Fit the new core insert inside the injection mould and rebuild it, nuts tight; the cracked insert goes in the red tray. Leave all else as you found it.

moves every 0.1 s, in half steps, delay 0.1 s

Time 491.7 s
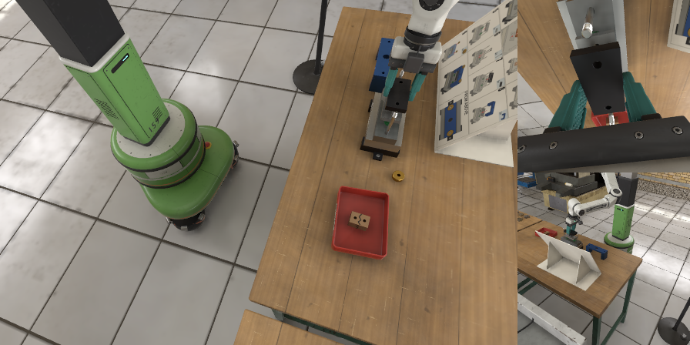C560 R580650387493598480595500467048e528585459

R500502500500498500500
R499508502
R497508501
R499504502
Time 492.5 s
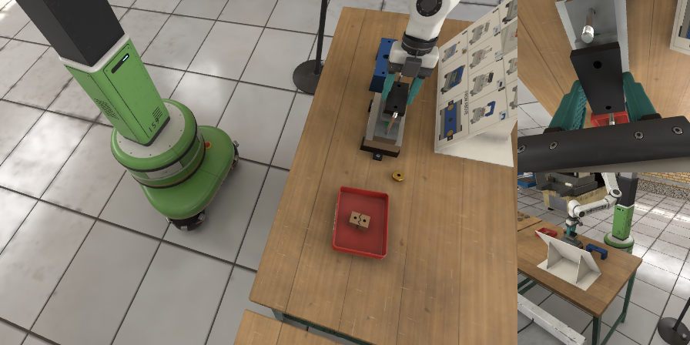C560 R579653386493598480595500468048e527587458

hold
R500502500
R500508500
R500512500
R499512502
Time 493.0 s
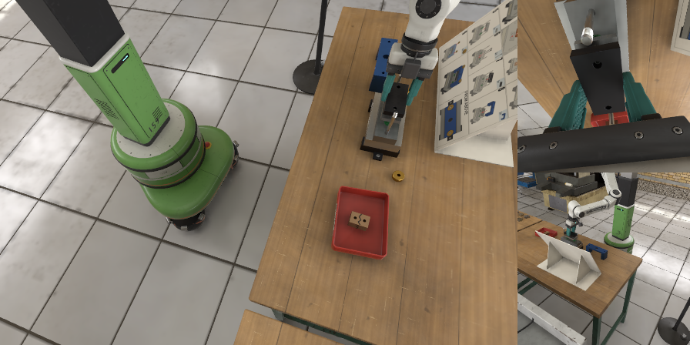C560 R579655386493598480595500468048e527588458

R499510502
R500508500500500500522
R500504500
hold
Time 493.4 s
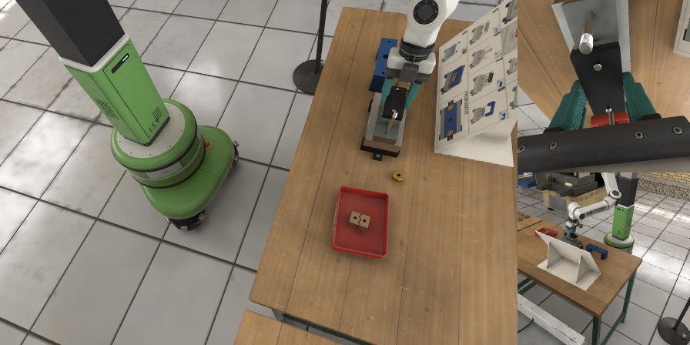C560 R579657386493598479595500468048e526589457

hold
hold
hold
hold
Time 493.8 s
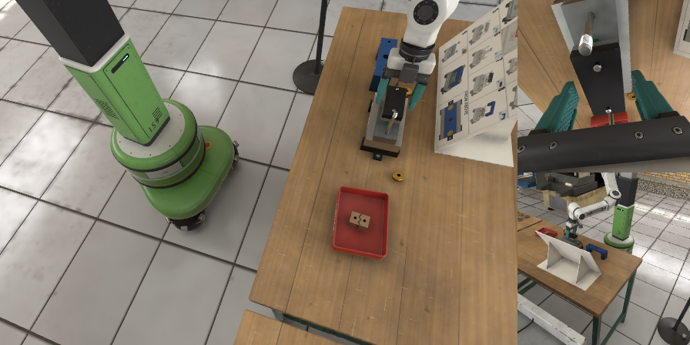C560 R579658386493598480595500468070e526589457

hold
R500464504502494501500
R501432510502484504500e509462520
R506426532506450509500
R507444552510418514503
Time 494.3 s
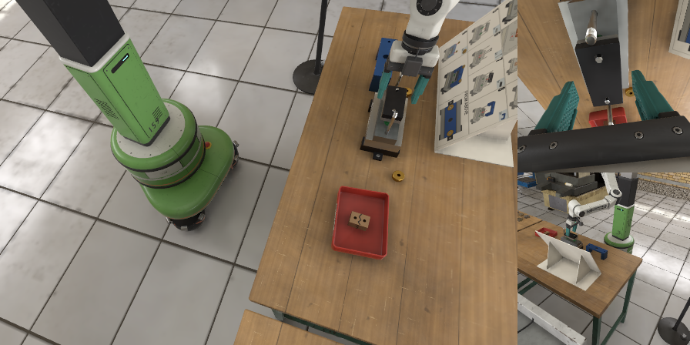C560 R580649388493598480597502477070e527584461

R509462565511396516500
R510476567513390517500e485488531
R511492569514388516500e485492528
R513496570513386513500e484496525
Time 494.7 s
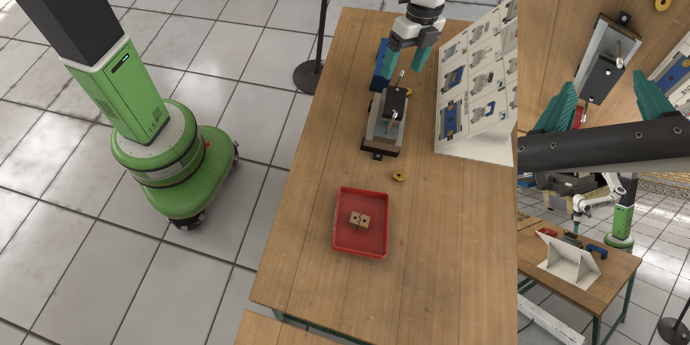C560 R582642401495599485586512549073e524581468

R511502569511386512500e482502524
R510504570511386512500
R508512569511386509500
R511520569510386506500
